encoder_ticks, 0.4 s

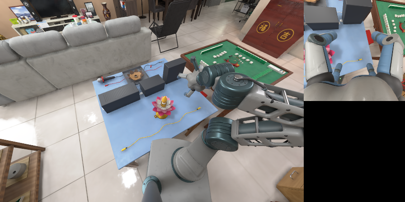R joints 43 -115 -32 134 59 45 122, 456 5 323, 64 1 -76, -20 -96 -19, 130, tips 0 -75 157, 74 0 157, 0 75 157, -75 0 157. Torso joints 586. Base. Head 8 56. Camera 11 173 746, 55 8 -83, 14 -99 0
2540,742,1682,3570,2720,2558,3440,130,0,-75,157,74,0,157,0,75,157,-75,0,157,586,0,0,2048,2138,2685

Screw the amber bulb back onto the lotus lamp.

2538,744,1682,3575,2716,2556,3446,130,0,-74,157,74,0,157,0,75,157,-75,0,157,586,0,0,2048,2137,2684
